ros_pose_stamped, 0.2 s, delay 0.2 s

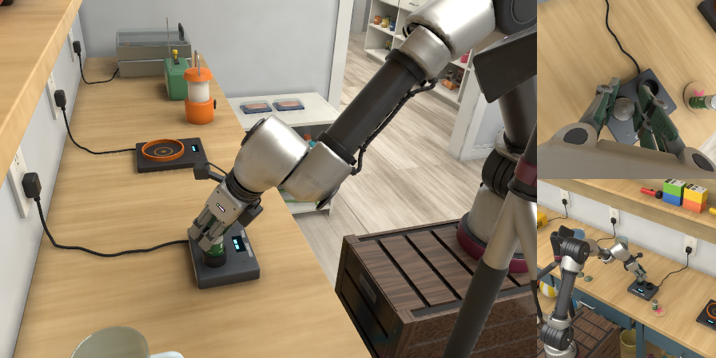R 323 568 98, 39 35 -85, 66 -75 0, 32. Camera -301 655 596, 81 -26 -52, -28 -96 4
pose: {position: {x: 0.3233, y: 0.5677, z: 0.0982}, orientation: {x: -0.900, y: -0.341, z: -0.255, w: 0.096}}
gripper: {position: 0.0317}

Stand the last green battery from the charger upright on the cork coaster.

pose: {position: {x: 0.3229, y: 0.5684, z: 0.1280}, orientation: {x: -0.900, y: -0.341, z: -0.256, w: 0.097}}
gripper: {position: 0.0218}
